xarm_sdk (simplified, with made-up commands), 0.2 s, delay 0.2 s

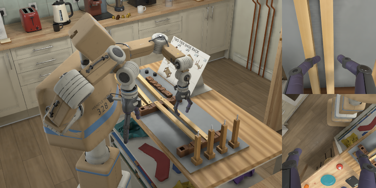R 283 -200 409, 0 0 -100, 0 100 0, 126, tips 0 -74 146, 0 74 147. L 376 389 89, 2 -2 -100, 71 71 0, 40, tips 0 28 146, 0 -28 147. Base. Camera 629 -1106 1161, -27 80 -53, 96 29 -5
right.set_servo_cartesian([283.5, -200.2, 409.4, 180.0, -0.1, 179.9])
right.set_gripper_position(850)
right.move_thumb(0.0, -74.4, 146.1)
right.move_index(0.0, 73.7, 146.7)
left.set_servo_cartesian([376.4, 388.7, 89.4, 179.8, 1.4, 134.9])
left.set_gripper_position(266)
left.move_thumb(0.0, 28.1, 146.3)
left.move_index(0.0, -28.1, 146.8)
base.move(0.0, 0.0, 0.0)

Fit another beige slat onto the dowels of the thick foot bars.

right.set_servo_cartesian([283.8, -200.1, 415.4, 180.0, -0.1, 179.9])
right.move_index(0.0, 73.6, 146.8)
left.set_servo_cartesian([376.2, 388.7, 95.5, 179.9, 1.3, 134.8])
left.set_gripper_position(263)
left.move_thumb(0.0, 28.0, 146.3)
left.move_index(0.0, -28.2, 146.7)
